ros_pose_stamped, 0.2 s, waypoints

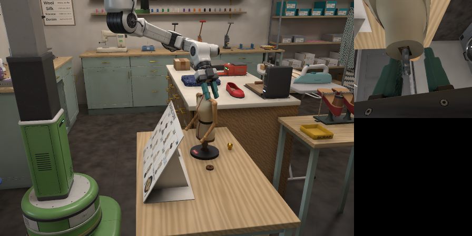R 707 -201 311, 15 -55 -82, 97 26 0, 34. Base. Camera 387 -1351 654, 13 93 -35, 99 -14 -1
pose: {position: {x: 0.7070, y: -0.2005, z: 0.3106}, orientation: {x: 0.581, y: 0.756, z: -0.183, w: 0.239}}
gripper: {position: 0.0336}
base: {forward: 0.0000, left: 0.0000, turn_left: 0.000}

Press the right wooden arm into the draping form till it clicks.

pose: {position: {x: 0.7064, y: -0.2012, z: 0.3154}, orientation: {x: 0.581, y: 0.756, z: -0.183, w: 0.238}}
base: {forward: 0.0000, left: 0.0001, turn_left: 0.000}
